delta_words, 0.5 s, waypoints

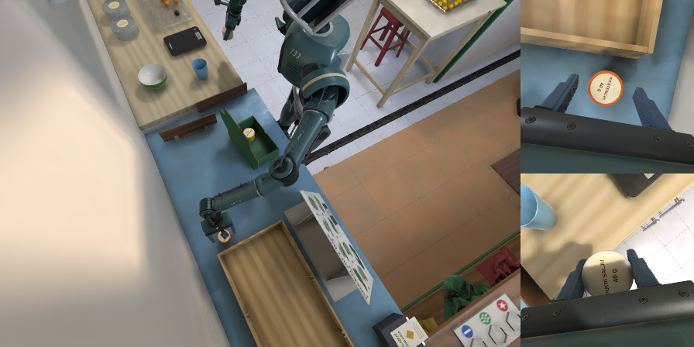R -185 930 1170, -41 91 0, -1 -1 100, 58. L -159 1055 147, 14 94 -32, -92 1 -39, 82. Base. Camera 1129, 0 93 37, 100 0 0

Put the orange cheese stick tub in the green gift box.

R right 0 close 6 L down 55 near 2 tipaway 0 close 3 B500500500
